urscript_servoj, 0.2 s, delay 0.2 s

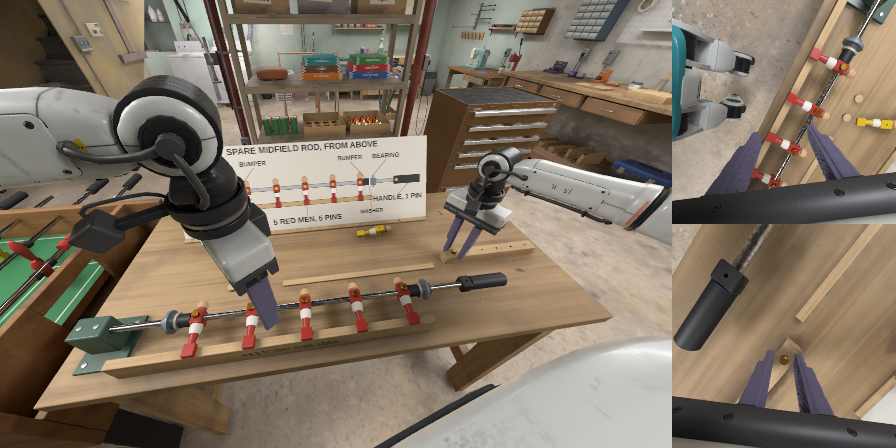R joints 53 79 -59 93 -97 86 -94, 412 -497 884, 0 0 -100, 96 28 0, 30. L joints 109 18 -93 108 -72 88 -159, 358 16 1039, 0 0 -100, 93 37 0, 70. Torso joints 381. Base. Head -22 42. Camera 148 -31 1357, 69 -28 -67, -37 -93 0
servoj([0.9272, 1.3805, -1.0217, 1.6260, -1.6875, 1.4955, -1.6330]) # right
rq_move(195) # right
servoj([1.9055, 0.3065, -1.6159, 1.8790, -1.2497, 1.5281, -2.7706]) # left
rq_move(116) # left
set_torso([0.381])
set_base([0.000, 0.000, 0.0000])
set_head([-0.3828, 0.7316])

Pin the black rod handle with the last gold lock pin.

servoj([0.9287, 1.3812, -1.0206, 1.6268, -1.6869, 1.4979, -1.6331]) # right
rq_move(255) # right
set_base([0.000, 0.000, -0.0003])
set_head([-0.3807, 0.7316])
